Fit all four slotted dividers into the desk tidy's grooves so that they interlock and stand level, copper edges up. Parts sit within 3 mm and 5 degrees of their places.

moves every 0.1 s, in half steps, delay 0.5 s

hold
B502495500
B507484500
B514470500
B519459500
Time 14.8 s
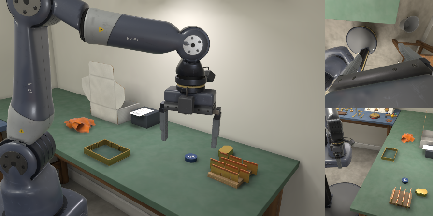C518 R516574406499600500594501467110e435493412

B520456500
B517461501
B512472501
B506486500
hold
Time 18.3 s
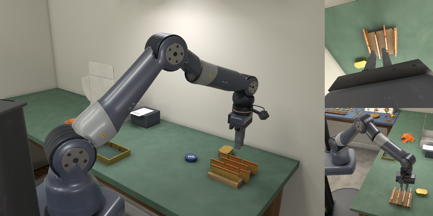C518 R572620492499600499439499421020e505528453

hold
R497498499
hold
hold
R499498498
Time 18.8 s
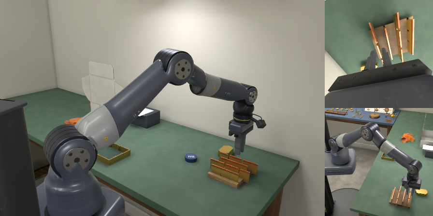C518 R574629498499600500436500423020e508536457

R498498496
hold
hold
R497496499
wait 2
R499512503
R500526504
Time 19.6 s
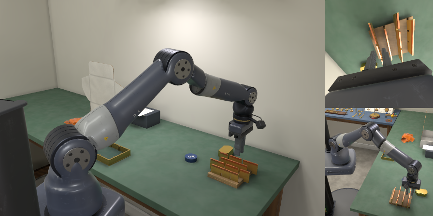C518 R574629498500600500436500423020e508536457

R499536503
R499536503
R498532501
R500522500
R499510498
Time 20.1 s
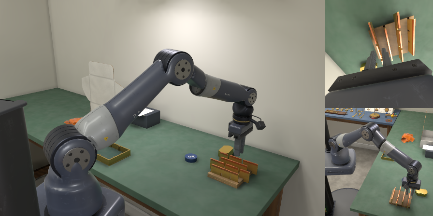C518 R574631498499600500436500423020e508536457

hold
hold
R499498498499500498480
hold
R497498499
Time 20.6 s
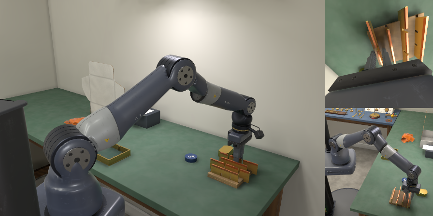C518 R574640499500600500436500423020e511541459

hold
hold
hold
hold
hold
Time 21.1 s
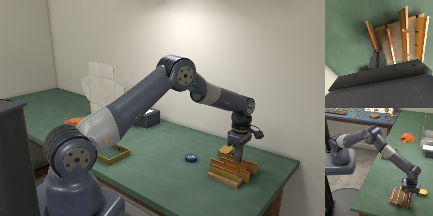C518 R574640498500600500436500423004e510541459

R497484499
R497468499
R497446499
R494430501
R476430504
R454440509
R428462516
R409482522
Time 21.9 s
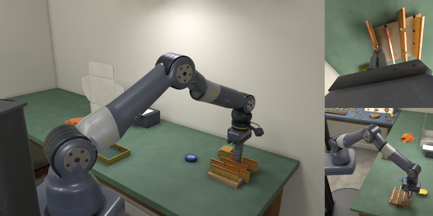C518 R574634498500600500436500423003e509538458

R399494524
R397496523
R395496524
R396496525500500500500
R396498525499500498500
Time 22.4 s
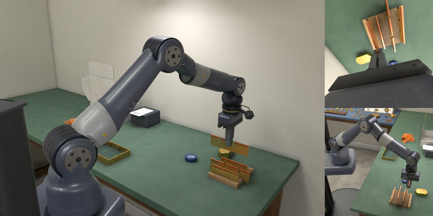C518 R559621502501600499436500423003e498524457

R397498523
R397498523
R397496525
R397496525500500500500
R397498525
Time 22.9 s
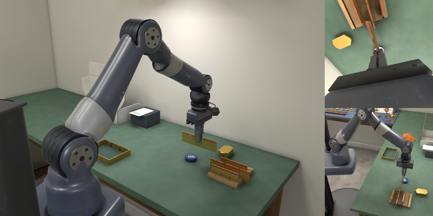C518 R531621509502600499436500423003e482513459

R397498525499500498500
R399496524
R397496523
R397498523498500501500
R397498525
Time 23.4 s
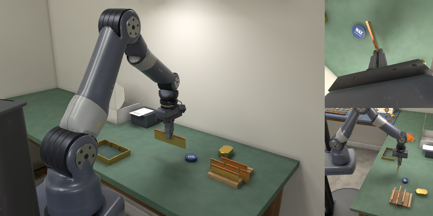C518 R502621516503600499436500423003e468508461

R399498524
R397496523500500500500
R399496524
R407498522
R417502518
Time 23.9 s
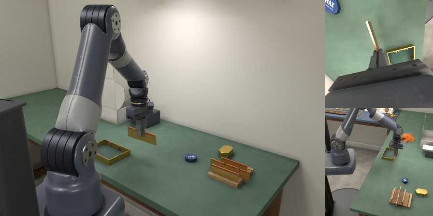C518 R474621523504600497436500424003e455506463

R442516512
R468530507
R486530504
R496524500
R501510497
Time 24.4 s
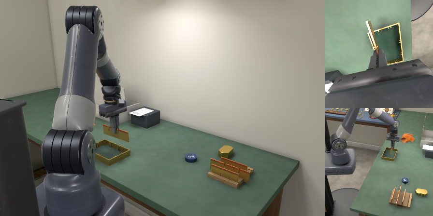C518 R447621529505600497436500424003e443507467

hold
hold
R502498499
R504500498
R507508495
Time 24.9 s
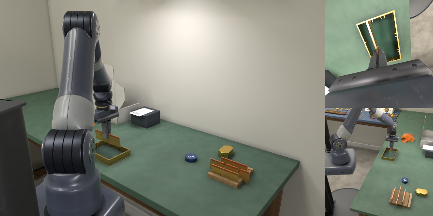C518 R443628531504600497436500424003e441510471

R508516492498500501500
R505516496
R503512497
R501510497
R499506498
R498502501
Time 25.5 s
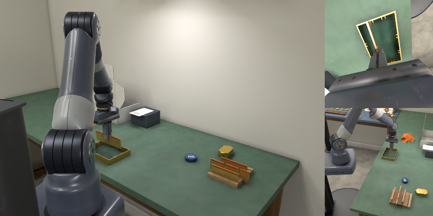C518 R444631530504600496436500424003e442511473

R498500501
R498500501
R500502500503500501500
R502506499504500505500
R501510497504500505500
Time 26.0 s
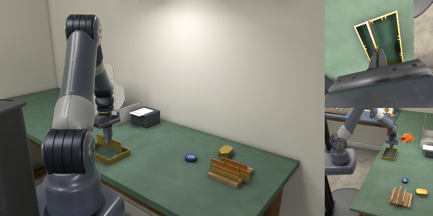C518 R444634530504600496436499424003e442513474

R501514497505500502500
R501516497503500503500
R502514499
R502512499
R501506497
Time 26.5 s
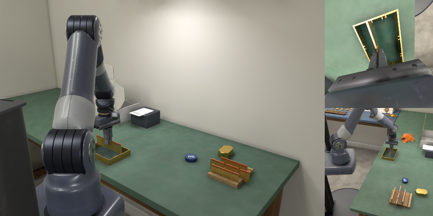C518 R444636530502600498436499423003e442513475

R501502497
hold
hold
R501502497500500500517
hold
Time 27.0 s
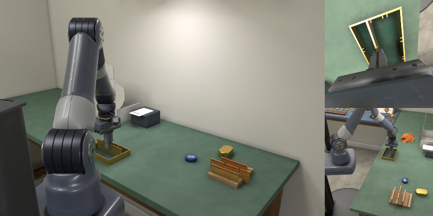C518 R444640530501600499436499423003e443515477

hold
hold
hold
hold
hold
hold
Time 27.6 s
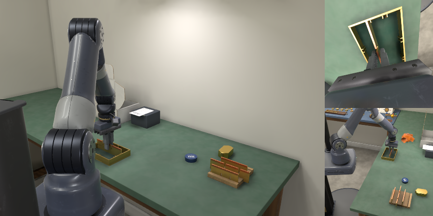C518 R444640530501600499436500423020e443515477

R504500498
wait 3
R499478498
R501458497
R512438493
R528428488
R551440478
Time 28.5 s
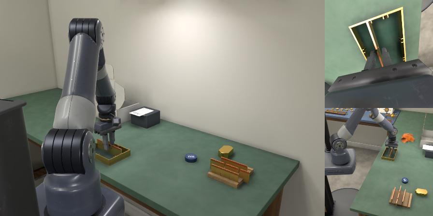C518 R444641530501600499436500423020e443515477

R573464468
R591482463
R599494462
R603500460
R604500459
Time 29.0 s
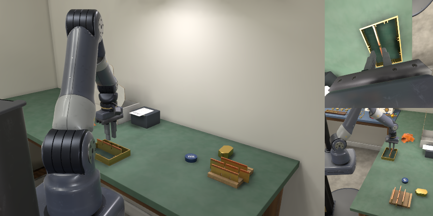C518 R450626528501600499436500423020e445507467

R606498457
R602498458
R604500459
R604500459
R602498458
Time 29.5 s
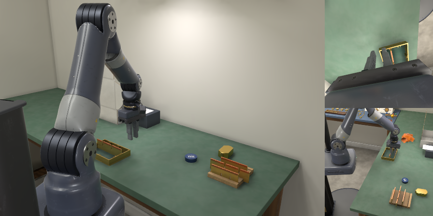C518 R477623517500600499436499423020e457505461

R601498461
R603500460
R603500460
R604498458
R602498458
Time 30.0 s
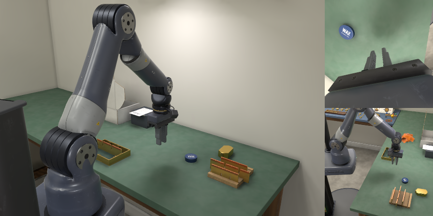C518 R505623506500600499436499423020e470506456

R602498458
R601498461
R598498460
R593502462
R574512470
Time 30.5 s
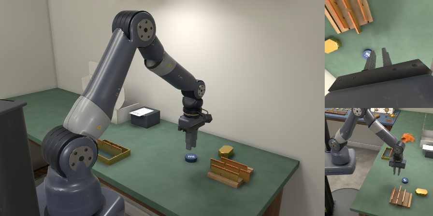C518 R534623495499600499436499423020e484511453

R550524480
R526526489
R508524494
R501514497
hold
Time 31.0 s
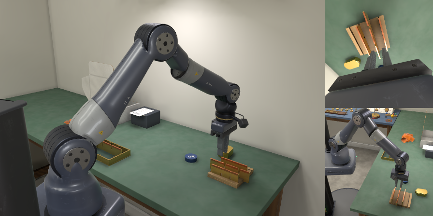C518 R559625486499600500436499423020e498519449

hold
hold
hold
hold
R496498502
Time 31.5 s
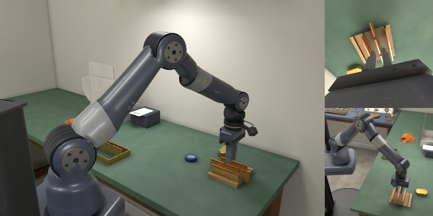C518 R563630484500600499436499423020e502523450

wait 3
R497510499502500499500
R498524501502502499500
R498534501
R498538501
R497532499
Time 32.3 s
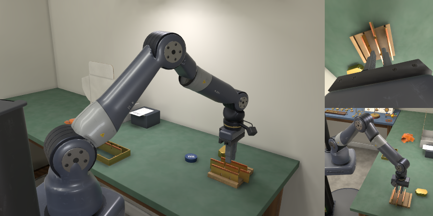C518 R563630484500600499436499423020e502523450

R499520498
R499510498
hold
hold
R497498499500500500480
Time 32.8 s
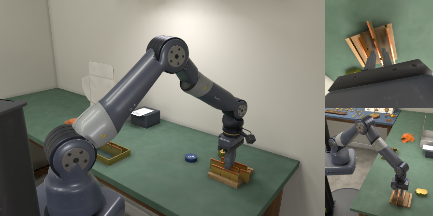C518 R563638485500600500435500424020e504526451

hold
hold
hold
hold
hold
hold
